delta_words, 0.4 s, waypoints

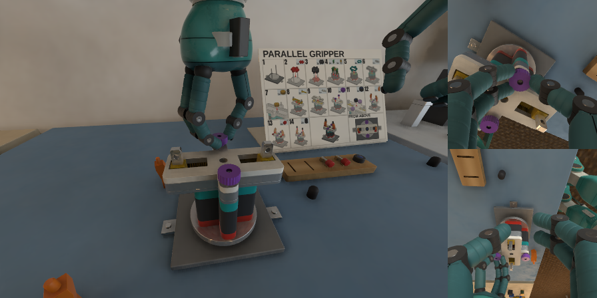R 209 26 183, -31 95 -5, 24 2 -97, 24, tips 0 -21 145, 12 20 147, -12 20 147. L -5 103 220, 1 100 1, 80 -1 60, 15, tips 0 16 145, 12 -16 146, -12 -16 146. Base. Head -9 30. Camera 249, 0 51 86, 100 0 0

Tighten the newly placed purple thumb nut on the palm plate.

R right 0 open 1t500500500i500500500m500499500 L right 1 near 2 cw 50 close 14t500484493i500513495m500514495 B500500500 E501500
